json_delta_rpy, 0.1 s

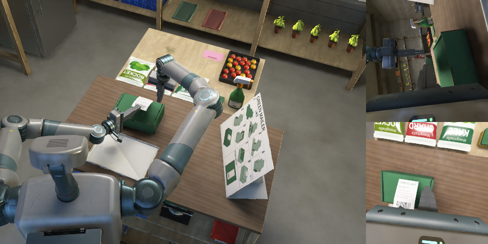R 740 -325 140, 8 8 -99, -39 -91 -10, 0. L 689 -214 138, 69 -71 -14, -9 10 -99, 0. Base. Camera -506 -226 1529, 62 -11 -78, -10 -99 7

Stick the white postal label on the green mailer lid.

{"left": {"position": {"x": -0.1, "y": 0.3, "z": -4.9}}}
